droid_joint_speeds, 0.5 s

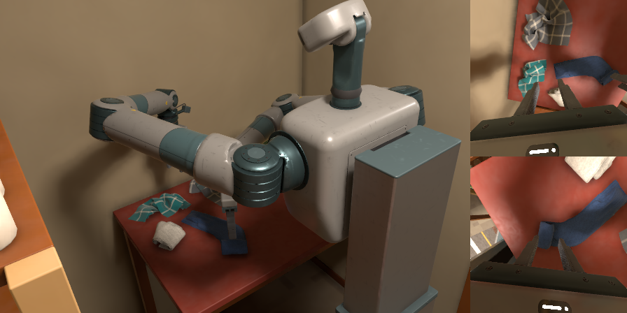R joints 74 0 -101 108 -109 85 52, 397 123 87, 0 0 -100, 85 -52 0, 52. L joints 98 26 -110 83 -81 75 -14, 688 160 212, 0 0 -100, -93 -37 0, 49. Torso joints 795. Base. Camera -520 660 980, 73 -46 -50, -56 -82 -7

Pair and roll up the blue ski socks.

[0.01, -0.06, -0.03, 0.01, -0.03, 0.05, 0.08, 0.60, 0.00, 0.00, 0.00, 0.00, 0.00, 0.00, 0.00, 0.61, 0.000, 0.000, 0.000, 0.000]
